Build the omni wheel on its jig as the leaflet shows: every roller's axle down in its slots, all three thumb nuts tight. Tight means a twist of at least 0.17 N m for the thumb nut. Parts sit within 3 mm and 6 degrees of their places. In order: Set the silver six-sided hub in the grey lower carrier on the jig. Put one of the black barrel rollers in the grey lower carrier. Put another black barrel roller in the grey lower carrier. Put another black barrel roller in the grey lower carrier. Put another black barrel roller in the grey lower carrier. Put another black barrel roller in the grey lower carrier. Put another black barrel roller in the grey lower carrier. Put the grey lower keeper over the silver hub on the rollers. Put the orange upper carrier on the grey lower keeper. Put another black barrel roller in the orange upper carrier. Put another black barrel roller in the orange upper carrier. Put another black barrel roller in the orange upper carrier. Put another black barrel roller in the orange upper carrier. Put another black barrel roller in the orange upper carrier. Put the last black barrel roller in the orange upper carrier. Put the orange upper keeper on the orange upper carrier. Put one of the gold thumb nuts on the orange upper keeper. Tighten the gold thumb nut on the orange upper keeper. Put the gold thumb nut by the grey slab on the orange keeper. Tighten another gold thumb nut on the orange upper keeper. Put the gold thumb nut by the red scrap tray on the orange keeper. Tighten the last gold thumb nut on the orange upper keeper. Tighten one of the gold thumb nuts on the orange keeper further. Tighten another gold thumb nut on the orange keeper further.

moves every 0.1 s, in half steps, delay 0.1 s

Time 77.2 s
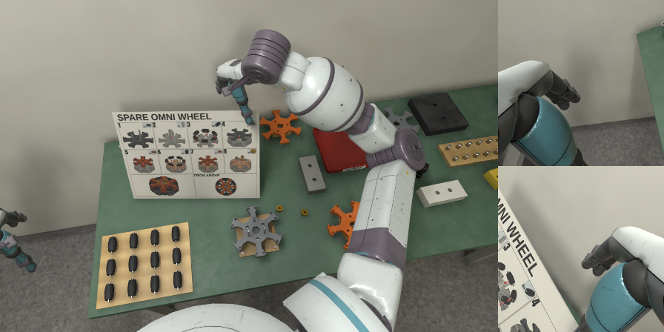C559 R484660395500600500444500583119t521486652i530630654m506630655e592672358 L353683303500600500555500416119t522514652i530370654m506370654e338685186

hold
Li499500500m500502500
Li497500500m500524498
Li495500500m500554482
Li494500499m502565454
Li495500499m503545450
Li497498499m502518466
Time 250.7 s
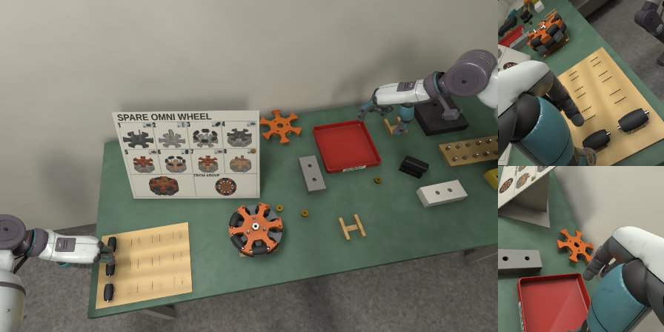C559 R589676387500600500412500548056t522506653i521610654m509554592e694623297 L390711297501600500401500483020t521470653i523414655m508446592e395646193

L509552501t500496500i500506500
L503542502502502501500t500496500i501506500
L500524500t500496500i501506500
L500508500500500500500t500497500i501506500
L500500500t499497500i500506500
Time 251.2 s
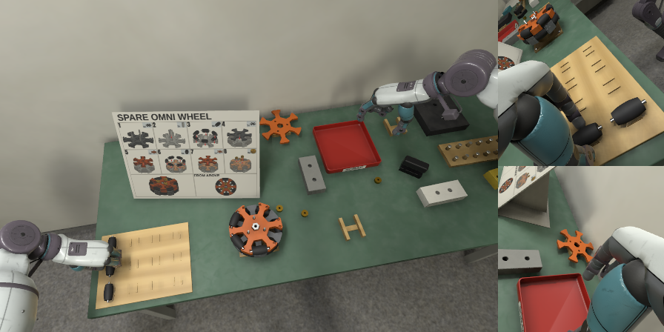C559 R589677387500600500412500548056t522506653i521610654m509554592e694623297 L392722297500600501401500484012t522466653i524421655m508446592e396649193

Lt500497500i500501499
Lt500496500i500500499
Lt500498500i501506499
Lt500495499i501511498m500500498
Lt501491497i502515496m500501496
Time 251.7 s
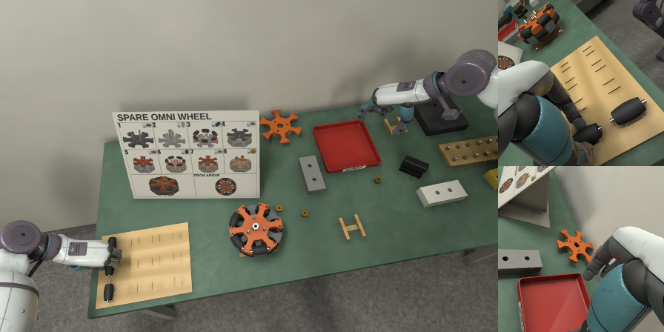C559 R589676387500600500412500548056t522506653i521610654m509554592e694623297 L392722297500600500401500484008t521463653i524422655m508446592e396650193

Lt501489497i502514496
Lt501488497m500500496
L500496500m500500496
L502476501499502502500i502513496m500500496
L504448500m500500496e498476499
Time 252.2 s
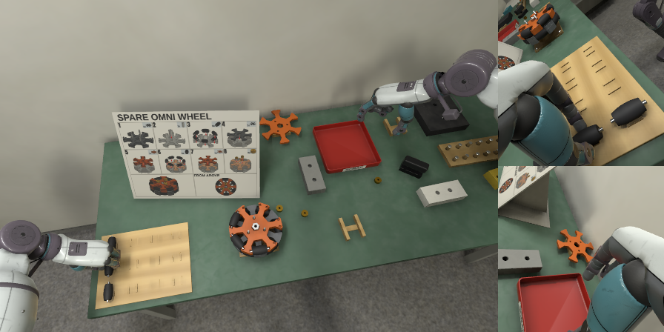C559 R589677387500600500412500548056t522506653i521610654m509554592e694623297 L392721297500600500401500484007t521464653i524426655m508446587e396649193

L511412502501504503500e498464492
L521390501501506506500m500500496e497460493
L551394506499510506500e500466500
L583414511497512508500m500499497e501468506
L611452519498514511500e503476518
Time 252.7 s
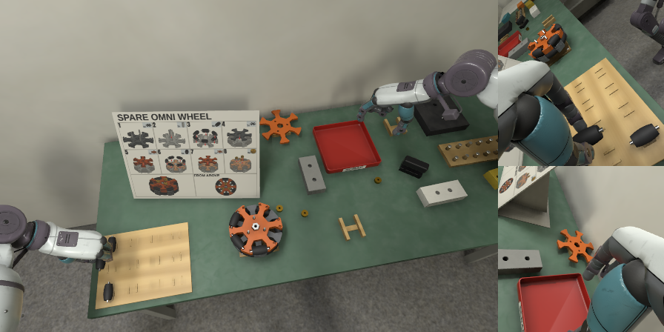C559 R589676387500600500412500548056t522506653i521610654m509554592e694623297 L397699298496600501401496489007t521464653i524426655m509446581e395641191

L627482522497514512500e505486526
L634496522497514512500m500499499e507492535
L637502519496514510500e509494546
L636500520496516510500e513490555
L636502520496516510500e518484565
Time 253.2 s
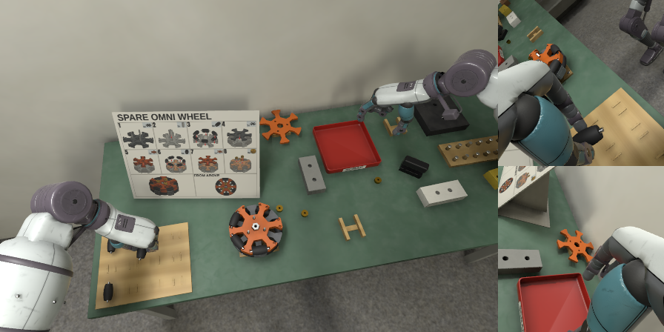C559 R589677387500600500412500548056t522506653i521610654m509554592e694623297 L430693303485599500401485502008t521464653i524426655m509445579e397637199

L636500520496514510500e523484573
L636500520496514510500e528486581
L634504519496514510500e533490587
L636500520496514510500e543484595
L636500520496516510500e551480600
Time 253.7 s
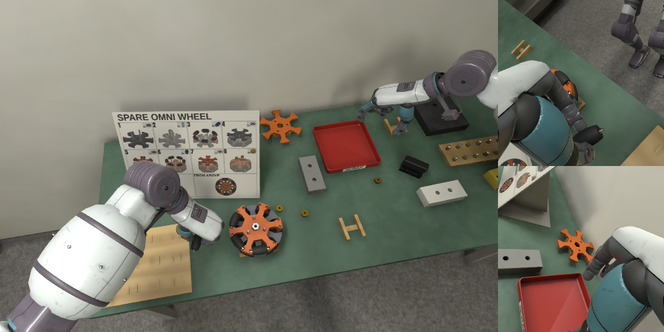C559 R589677387500600500412500548056t522506653i521610654m509554592e694623297 L465693308474597499405474516008t521464653i524426655m509444579e403633219

L637502519496516510500e559482602
L634502519495514511500e570484607
L631504520494514510500e575488603
L620522518494514510500t502487497e580498599
L601540515494514510500e575504584
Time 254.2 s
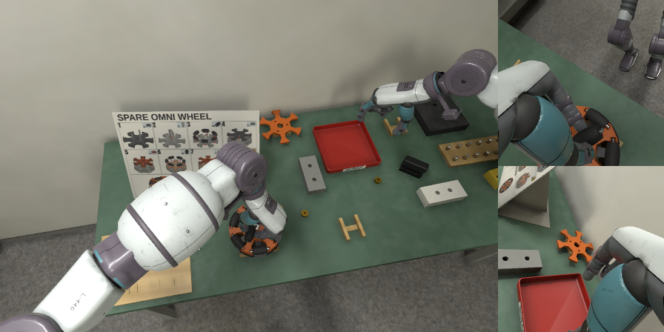C559 R589676387500600500412500548056t522506653i521610654m509554592e694623297 L501693313464593499411466530008t521464653i524426655m509444578e420628247

L566548511496512507500e554510557
L535540505498508503500e530512531
L510526499e510512511
Le501508503
hold
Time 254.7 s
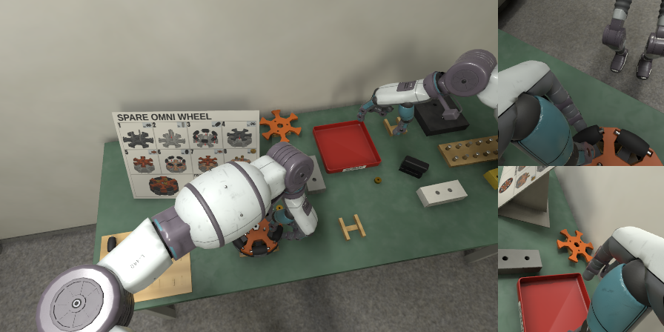C559 R589676387500600500412500548056t522506653i521610654m509554592e694623297 L516703316457590498416461539008t521463653i524426655m509444578e433630261

hold
hold
hold
L501502503502498501500
L501504506503494499500
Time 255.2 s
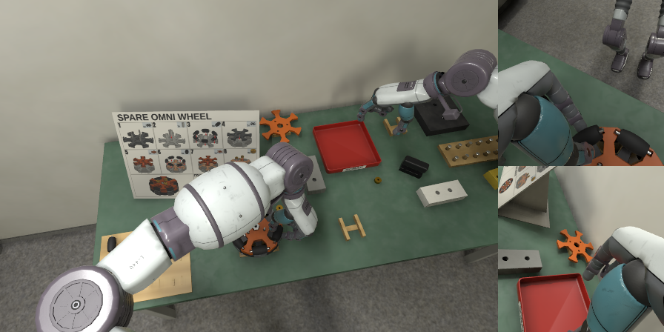C559 R589676387500600500412500548056t522506653i521610654m509554592e694624297 L516703316458591499416462539008t521463653i524426655m509444578e433631261

L502506504503494499500
L499508502
L500510500
L500508500
L502508501
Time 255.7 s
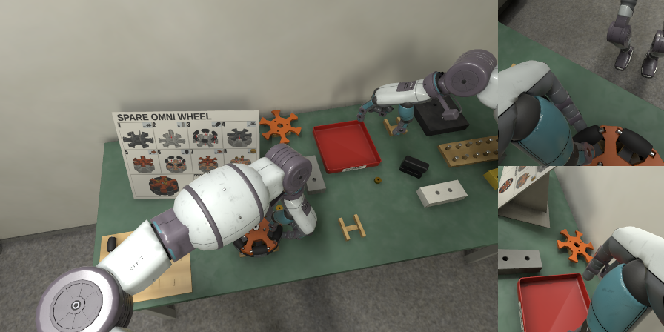C559 R589676387500600500412500548056t522506653i521610654m509554592e694624297 L516705316458591499415461536008t521463653i524426655m509444578e433632261

L501506503
L501504503501500498500
L501504503
L500504500507500497500
L499502494515500495500
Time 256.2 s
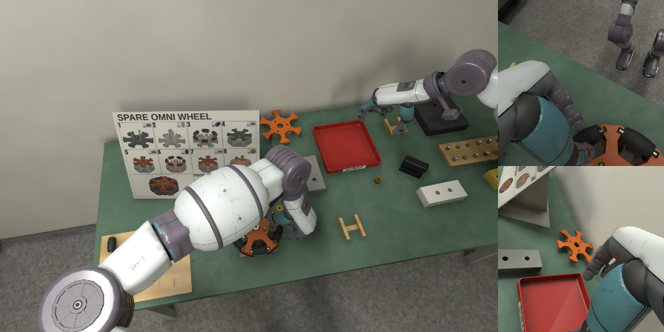C559 R589676387500600500412500548056t522506653i521610654m509554592e694624297 L517706317459591499415462536008t521463653i524426655m509444578e433633261

L497502493520500494500t503487497i502512497
L497502493521500492500
L499504494516500493500e477502476
L498506496
L498508499501500498500
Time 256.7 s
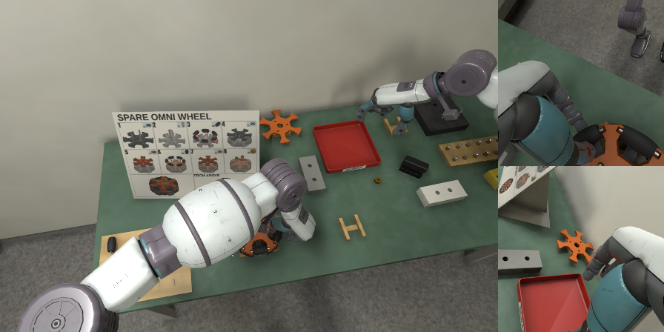C559 R589676387500600500412500548056t522506653i521610654m509554592e694624297 L516707316463592513413461529008t522463653i524425656m509444578e426634255

L500508500
L500506500
hold
hold
hold
